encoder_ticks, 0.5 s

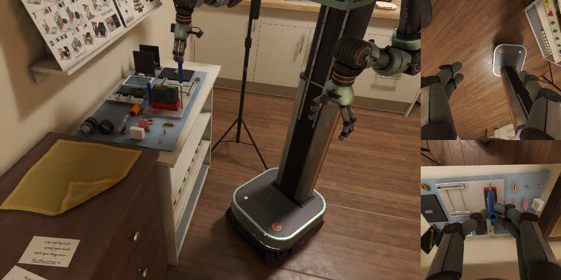R joints -11 43 120 37 -96 -22, 379 -382 268, 10 -6 -99, 75 66 3, 7, tips 0 -12 145, 12 13 147, -12 11 146. L joints -28 8 139 7 -110 96, 252 252 254, 0 0 -100, 0 -100 0, 100, tips 0 60 146, 12 -58 147, -12 -58 147. Torso joints 932. Base. Camera 997 613 789, -48 -61 -63, -80 61 2
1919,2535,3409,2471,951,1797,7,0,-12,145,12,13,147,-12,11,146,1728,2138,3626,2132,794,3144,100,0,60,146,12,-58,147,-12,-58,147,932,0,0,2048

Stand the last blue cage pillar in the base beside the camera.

1925,2514,3381,2460,954,1774,0,0,-1,140,12,1,142,-12,3,143,1728,2138,3626,2132,793,3144,100,0,59,145,12,-58,147,-12,-58,147,932,0,0,2048
